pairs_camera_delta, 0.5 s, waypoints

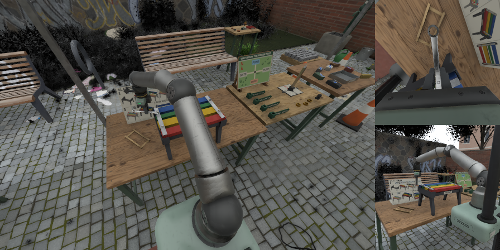R -261 -89 867, 0 67 75, 8 -74 66, 13. Camera 862, 0 -67 -75

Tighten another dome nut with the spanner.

position x=+95 y=-27 z=-16 rotation rx=+0.1 ry=-12.6 rz=-13.9 grip=-13
